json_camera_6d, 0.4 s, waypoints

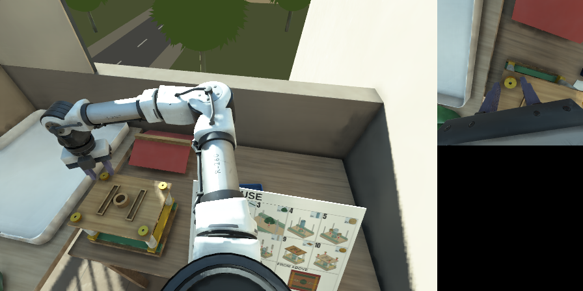R -371 88 643, 0 68 73, 94 -24 23, 42. Base. Camera 713, 0 -68 -73
{"arm": {"position": [-0.371, 0.088, 0.643], "rotation": [-0.330, -0.691, 0.643, 0.944, -0.239, 0.227], "gripper": 0.042}, "base": [0.000, 0.000, 0.000]}

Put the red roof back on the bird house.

{"arm": {"position": [-0.344, 0.018, 0.637], "rotation": [-0.522, -0.625, 0.580, 0.853, -0.379, 0.359], "gripper": 0.044}, "base": [0.000, 0.000, 0.000]}
